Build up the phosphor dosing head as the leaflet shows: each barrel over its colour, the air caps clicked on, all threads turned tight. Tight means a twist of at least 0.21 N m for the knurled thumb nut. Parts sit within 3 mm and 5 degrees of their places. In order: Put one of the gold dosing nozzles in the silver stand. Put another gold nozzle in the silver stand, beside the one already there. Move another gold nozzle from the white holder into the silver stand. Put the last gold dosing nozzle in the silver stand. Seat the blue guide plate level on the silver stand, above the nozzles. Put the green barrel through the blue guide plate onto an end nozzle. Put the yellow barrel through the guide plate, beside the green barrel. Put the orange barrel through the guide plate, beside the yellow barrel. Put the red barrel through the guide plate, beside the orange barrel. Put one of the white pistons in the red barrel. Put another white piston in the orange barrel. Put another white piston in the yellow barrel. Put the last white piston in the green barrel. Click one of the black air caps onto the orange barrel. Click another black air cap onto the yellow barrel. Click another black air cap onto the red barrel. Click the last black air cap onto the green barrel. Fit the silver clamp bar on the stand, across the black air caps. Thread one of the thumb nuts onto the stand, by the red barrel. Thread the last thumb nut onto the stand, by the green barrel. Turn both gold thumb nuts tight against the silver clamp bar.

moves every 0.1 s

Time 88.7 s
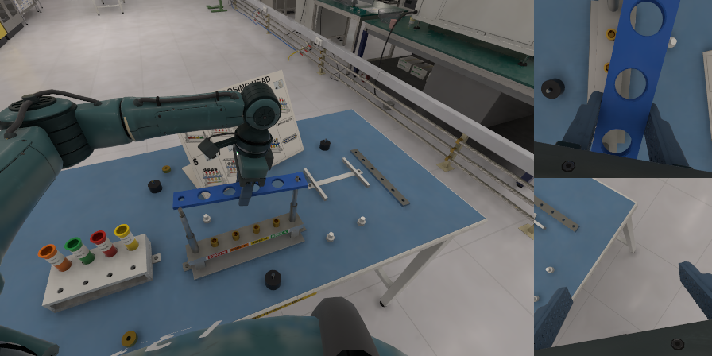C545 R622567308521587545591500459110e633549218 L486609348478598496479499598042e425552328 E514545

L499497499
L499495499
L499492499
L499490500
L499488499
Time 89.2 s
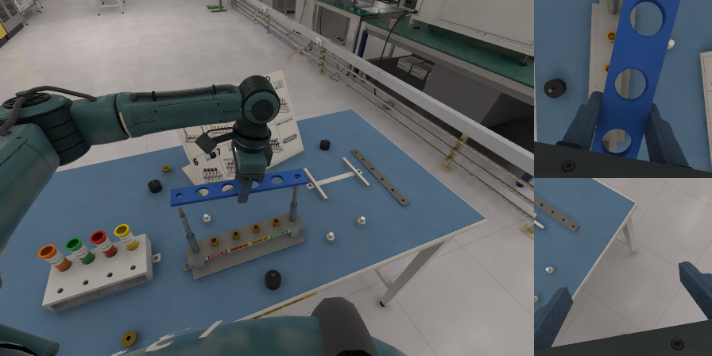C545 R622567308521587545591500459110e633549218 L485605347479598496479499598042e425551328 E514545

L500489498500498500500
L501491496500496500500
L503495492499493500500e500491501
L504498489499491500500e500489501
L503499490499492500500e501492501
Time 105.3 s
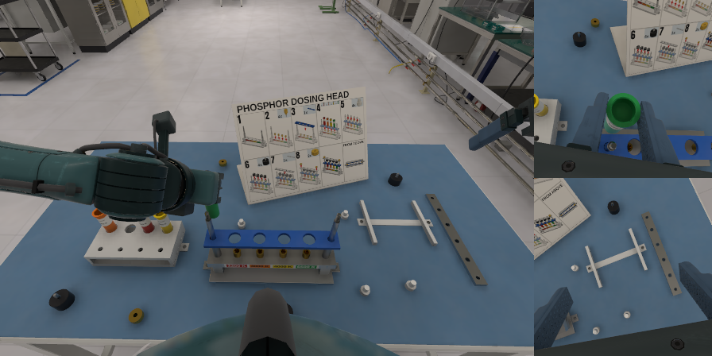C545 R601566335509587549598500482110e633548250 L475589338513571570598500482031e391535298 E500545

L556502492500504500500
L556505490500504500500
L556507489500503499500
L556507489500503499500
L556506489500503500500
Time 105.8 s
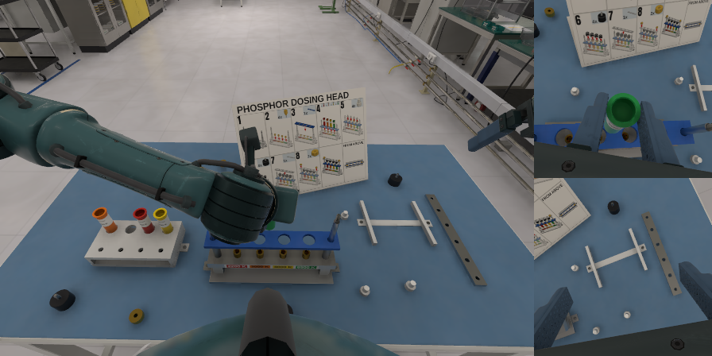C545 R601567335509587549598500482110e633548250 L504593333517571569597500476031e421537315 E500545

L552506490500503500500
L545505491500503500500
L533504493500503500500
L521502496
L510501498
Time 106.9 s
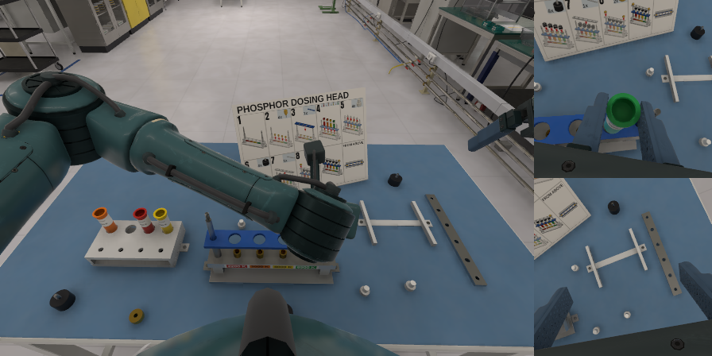C545 R601567335509587549598500482110e633548250 L523595329520571568596500472031e443540318 E500545

L499514502
L499520501
L500526500
L500529500
L500528500
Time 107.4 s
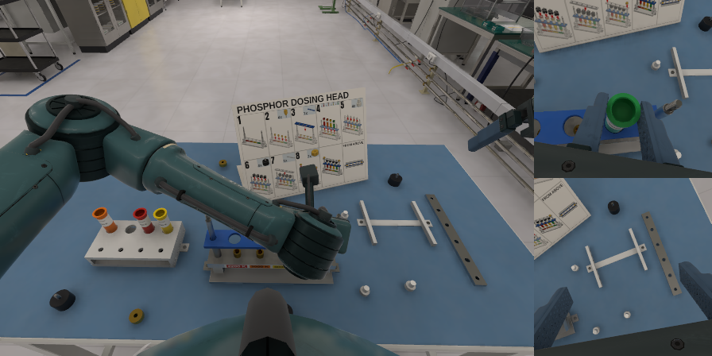C545 R601567335509587549598500482110e633548250 L523608330520571568596500472031e444547317 E500545

L500523500
L500516500
L499510500
L500505500
hold
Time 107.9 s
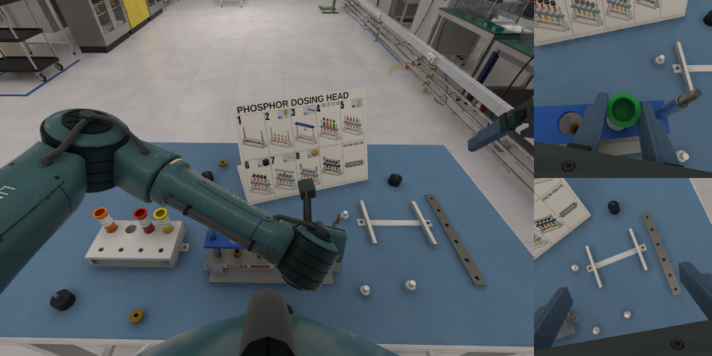C545 R601567335509587549598500482110e633548250 L523613330520570568596500472031e445551317 E500545

hold
L499504500499500500510
hold
hold
hold
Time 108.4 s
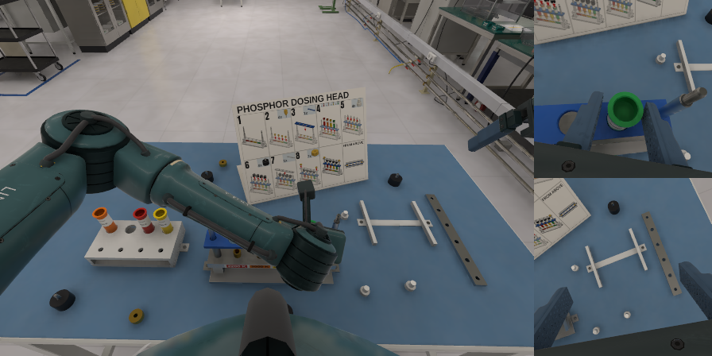C545 R601567335509587549598500482110e633548250 L523614330520571568596500472041e445551317 E500545

L500498500
L500495500
L500491500
L500483500
L500477500
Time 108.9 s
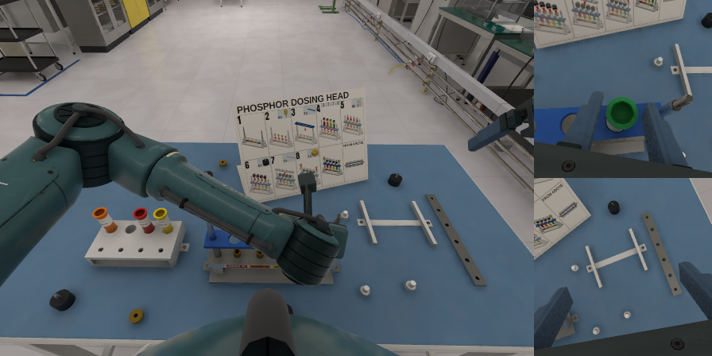C545 R601567335509587549598500482110e633548250 L523609330520571568596500472041e444549317 E500545

L494475501
L486476503500499500500
L473482506500497500500
L462489509500497500500
L453494512500496500500
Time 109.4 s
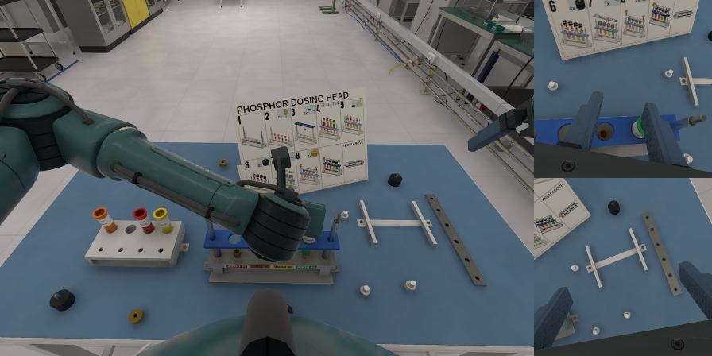C545 R601567335509587549598500482110e633548250 L510599333518571568597500475041e433542317 E500545

L448498513500496500500
L446500513500496500500
L445500513500496500500e449490480
Re500503502 L445501513500495501500e450492478
L447504512500495501500e453496474
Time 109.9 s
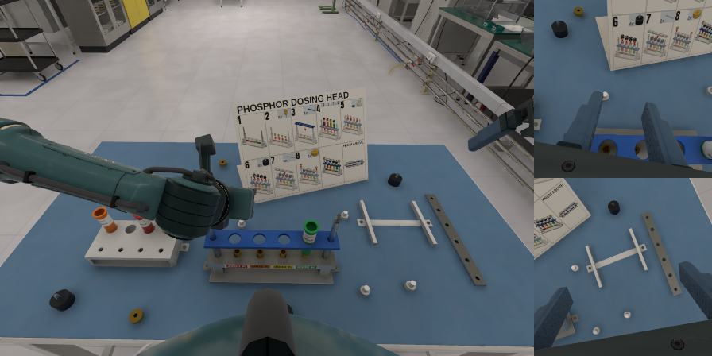C545 R601567335509587549598500482110e633548250 L481599340512571570599500483041e405538308 E500545

L448510512500496500500
L449515512500496500500
L451522511500495500500
L452525511500495500500
L452527512500495500500
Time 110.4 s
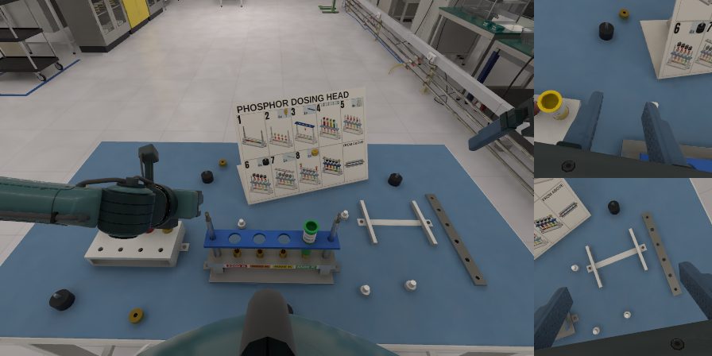C545 R601567335509587549598500482110e633548250 L455609346506571570600500491041e385541293 E500545

L452526511500496500500
L456524510500496500500
L462521509500497500500
L472516507500497500500
L481510504
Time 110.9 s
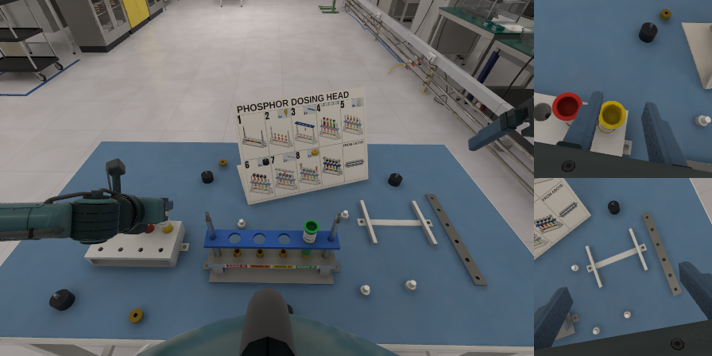C545 R601566335509587549598500482110e633548250 L435620351502571570600500497041e376545281 E500545

L491505502
hold
hold
hold
hold
L501504500e502498504
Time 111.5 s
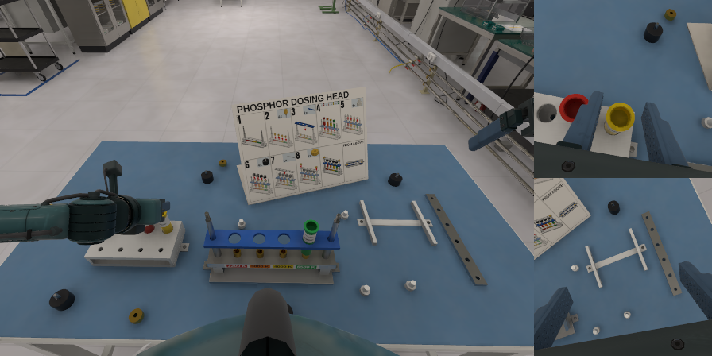C545 R601566335509587549598500482110e633548250 L434621352502571570600500497041e375545280 E500545

L501508500
L501513501
L501517500
L501515500
L500510500
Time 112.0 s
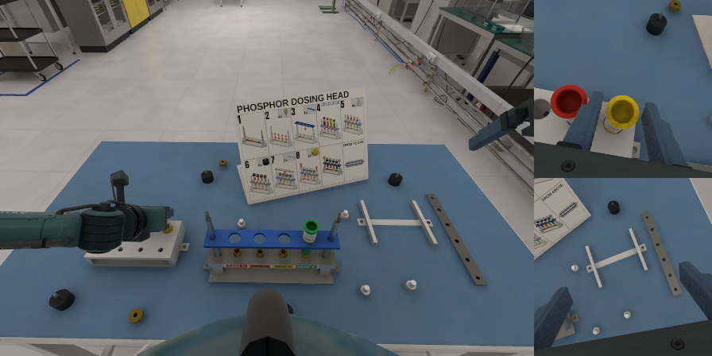C545 R601566335509587549598500482110e633549250 L434628352502571570600500498041e377548283 E500545

L500505500
L500502500
hold
L500500500500500500460
hold
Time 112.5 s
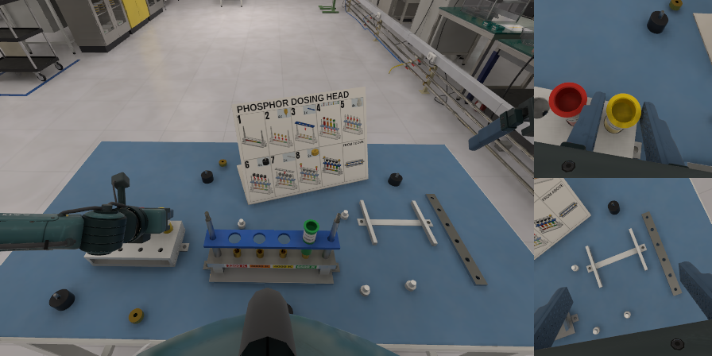C545 R601566335509587549598500482110e633549250 L434629352502571570600500497033e378548283 E500545

hold
hold
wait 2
L500496500
L500490500
L500482500
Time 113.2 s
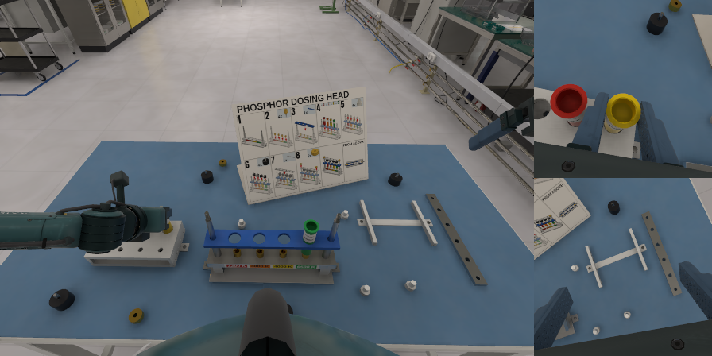C545 R601566335509587549598500482110e633549250 L434627352502571570600500497031e377548282 E500545

L501476499
L504472498
L510471497501501501500
L521471495501502500500
L531473492500503500500
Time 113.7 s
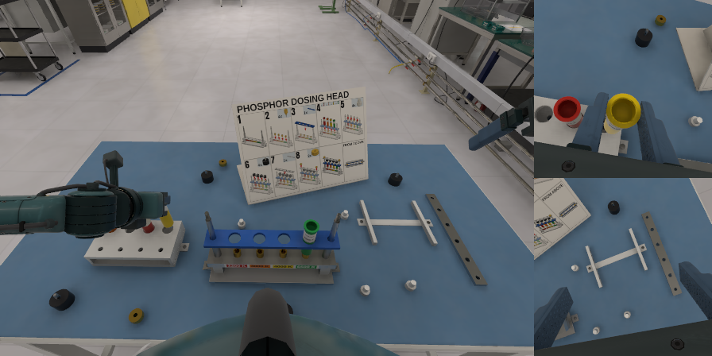C545 R601566335509587549598500482110e633549250 L439613350503570571600500496031e376542281 E500545

L541476489500504500500
L548477487500505500500e522490529
L550478486500505500500e528487533
L550477486500505500500e532488533
L550478486500505500500
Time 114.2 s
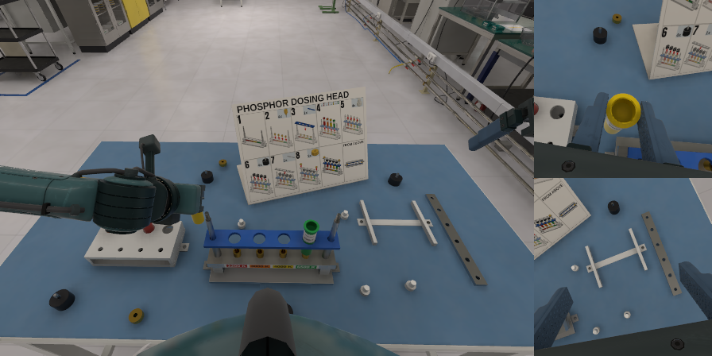C545 R601567335509587549598500482110e633548250 L463601343508571570599500488031e388537295 E500545

L550478486500505500500
L550480486500505500500
L551482486500505500500
L551489486500505500500
L550497486500505500500
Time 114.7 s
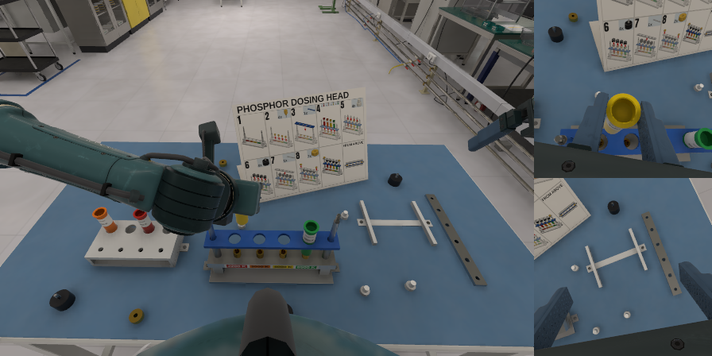C545 R601567335509587549598500482110e633548250 L490591336515570569598500479031e410533310 E500545

L547505487500504500500
L541509489500504499500
L530508492500503499500
L520506494500502500500
L510503497
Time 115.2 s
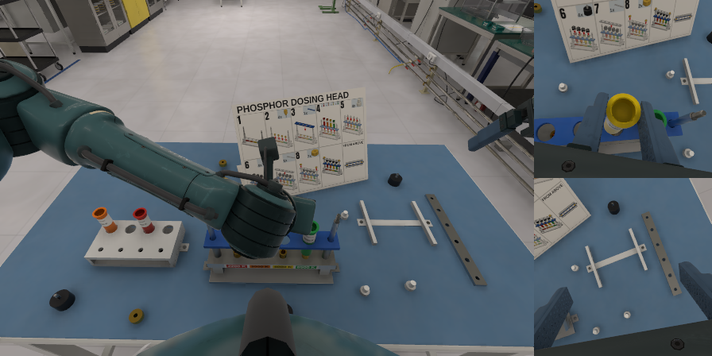C545 R601567335509587549598500482110e633548250 L509594330519571568596500473031e430536316 E500545

hold
hold
hold
hold
L500503501
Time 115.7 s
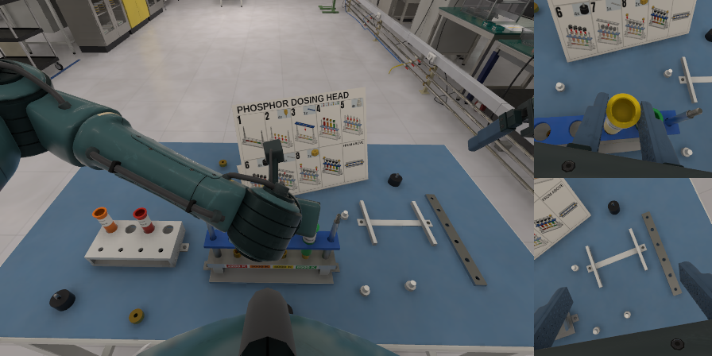C545 R601567335509587549598500482110e633548250 L510595330519571568596500473031e430537317 E500545

L500507501
L500514501
L500520501
L500526500
L499529500
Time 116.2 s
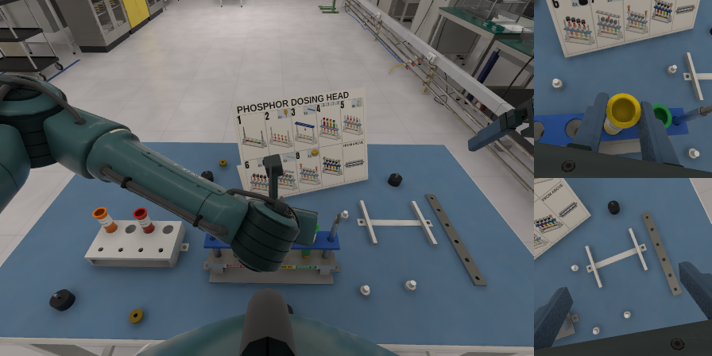C545 R601567335509587549598500482110e633548250 L510603330519571568596500473031e431542317 E500545

L499527500
L499522500
L500515500
L500509500
L500505500
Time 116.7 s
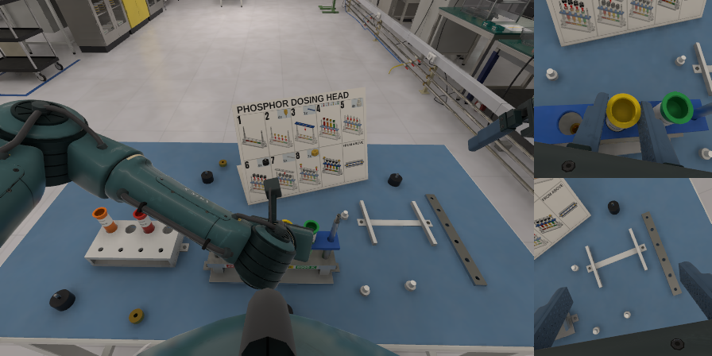C545 R601567335509587549598500482110e633548250 L510613330519570568596500473031e433548317 E500545

hold
L499503500
hold
L499503500499500500510
hold
hold
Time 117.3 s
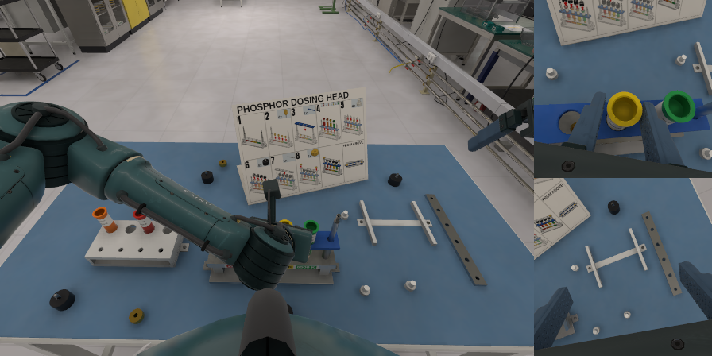C545 R601567335509587549598500482110e633548250 L509614330519570568596500473041e432549317 E500545

hold
hold
L500495500
L500491500e501490501
L500483500e500485501
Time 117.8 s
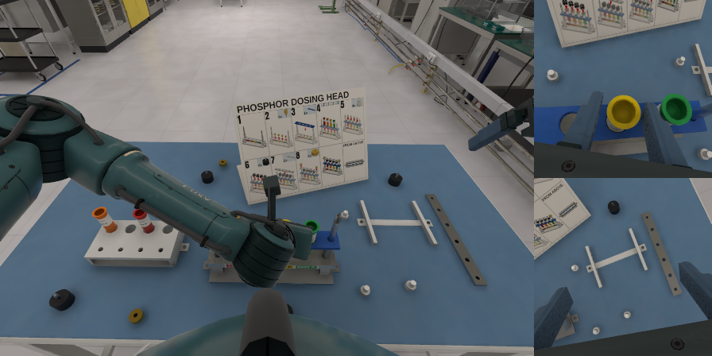C545 R601566335509587549598500482110e633548250 L509611330519570568596500473041e432546317 E500545

L500477499e497483501
L494473501500499500500e491483499
L486473503500498500500
L474476505500496500500
L463481507500494500500
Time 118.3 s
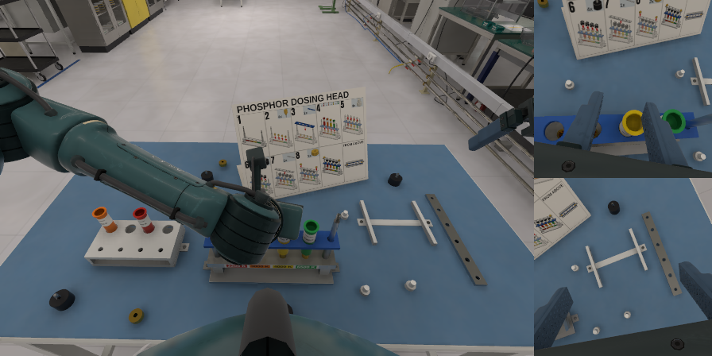C545 R601566335509587549598500482110e633548250 L501598332517571569597500477041e425538316 E500545

L454484509500493500500
L449488510500492500500
L447495510500491500500
L447502510500491500500
L447509510500492501500
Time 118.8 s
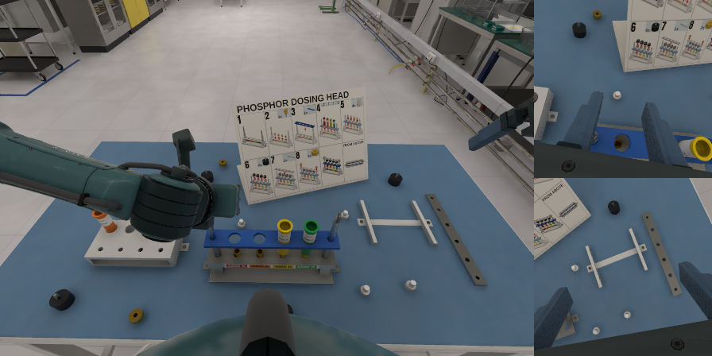C545 R601566335509587549598500482110e633548250 L474595337506571571600500492041e401534306 E500545

L448514510500492501500
L447517510500492500500
L447518510500492500500
L447518510500492500500
L448517510500492500500e474504467
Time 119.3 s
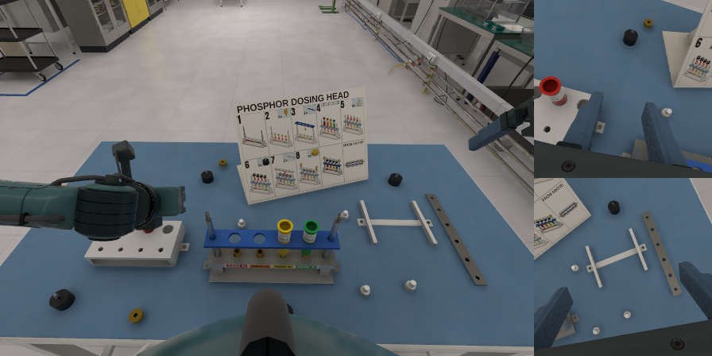C545 R601566335509587549598500482110e633548250 L446604343496571571600500506041e381539289 E500545

L448517510500492500500
L448517510500492500500
L447519509500492500500
L447518509500492500500
L448518509500492500500
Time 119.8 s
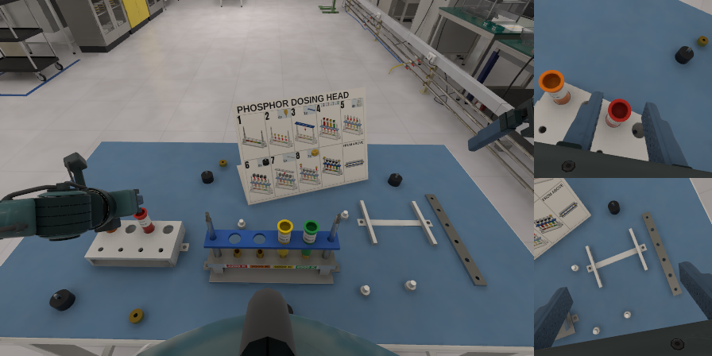C545 R601567335509587549598500482110e633548250 L418614348486571569598500521041e371542272 E500545

L449517510500492500500
L453515509500493500500
L458513507500494500500
L469510505500495501500
L480507504
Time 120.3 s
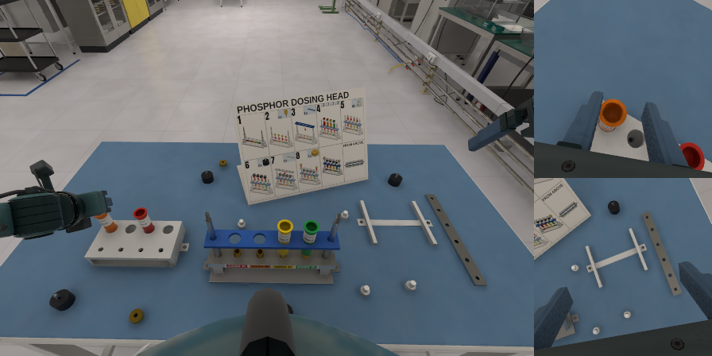C545 R601567335509587549598500482110e633548250 L397621352478571567595500531041e368544265 E500545

L491503502500498500500
hold
hold
hold
L501504500
L501509500
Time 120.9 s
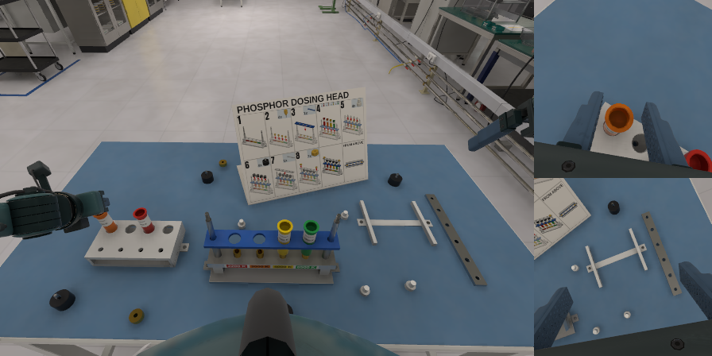C545 R601567335509587549598500482110e633548250 L396622352477571567595500532041e368544265 E500545

L500515500
L501517500
L501515499
L500510499
L500505500
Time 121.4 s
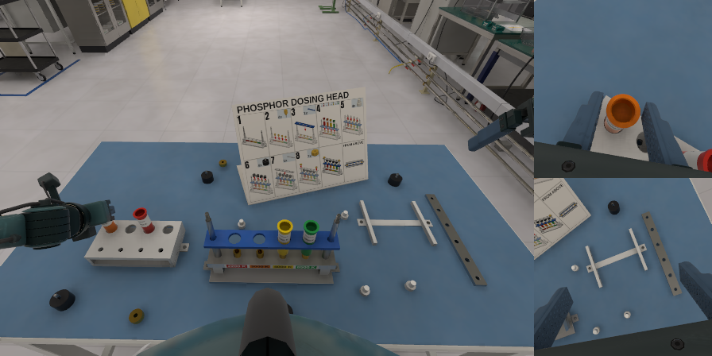C545 R601567335509587549598500482110e633548250 L396629352477571567595500532041e370546268 E500545

hold
hold
L500500500500500500460
hold
hold
